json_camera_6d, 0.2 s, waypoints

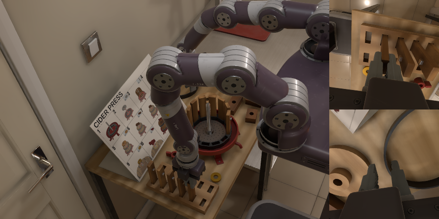R 114 -101 1694, 12 69 71, -56 -55 62, 25. L 87 243 1275, 12 69 72, -85 -30 43, 11. Base. Camera 1219, -12 -69 -72
{"right": {"position": [0.114, -0.101, 1.694], "rotation": [-0.818, 0.474, -0.326, -0.563, -0.547, 0.620], "gripper": 0.025}, "left": {"position": [0.087, 0.243, 1.275], "rotation": [-0.509, 0.662, -0.551, -0.853, -0.301, 0.426], "gripper": 0.011}, "base": [0.000, 0.000, 0.000]}

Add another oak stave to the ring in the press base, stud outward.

{"right": {"position": [0.114, -0.101, 1.694], "rotation": [-0.818, 0.473, -0.326, -0.563, -0.546, 0.620], "gripper": 0.025}, "left": {"position": [0.085, 0.229, 1.261], "rotation": [-0.508, 0.662, -0.551, -0.853, -0.301, 0.426], "gripper": 0.000}, "base": [0.000, 0.000, 0.000]}
